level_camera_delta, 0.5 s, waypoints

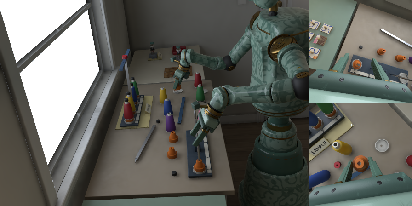R 42 839 1873, -35 91 22, 49 -2 87, 45. L 78 761 1170, -57 82 -2, -3 1 100, 66. Base. Camera 936, -5 45 89, 99 11 0

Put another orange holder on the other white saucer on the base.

R553454307496437500493 L500500499 B500500500
